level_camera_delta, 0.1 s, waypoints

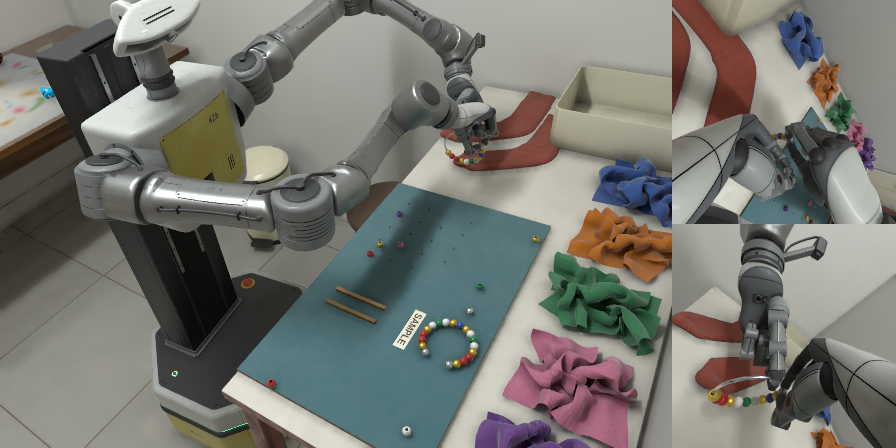R 257 679 1016, 36 93 0, 80 -30 52, 0, tips 18 39 122, 19 62 123, 7 48 68, -11 47 60. L 212 647 1042, -44 17 -88, -59 -80 14, 1, tips 17 -39 134, 17 -63 135, 7 -49 68, -11 -47 60. Camera 786, -7 65 76, 99 11 0

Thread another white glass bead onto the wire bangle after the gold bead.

R501502500503499505499t500507497i501494497m500500500r500500500 L500500500501500499499t507485495i503517493m500500500r500500500
